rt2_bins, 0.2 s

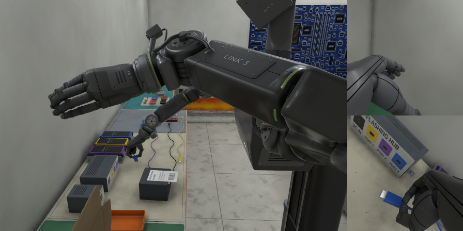R 528 -437 31, -1 9 -100, 98 21 1, 0, tips 14 32 90, 16 44 92, 6 37 56, -8 34 51, -18 34 46. L 465 273 541, 70 -44 -57, -63 -75 -19, 81, tips 13 10 103, 18 -89 104, 3 -89 105, -11 -90 102, -24 -88 86. Base. Camera 281 740 681, 5 -94 -34, -100 -5 -1

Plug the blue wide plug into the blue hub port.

0 124 127 139 138 126 103 254 128 128 128 128 128 128 128 128 127 128 128 127 128 128 127 128 128 128 128 128 128 0 128 128 128 128 128 128 128 128 128 128 128 128 128 128 128 128 128 128
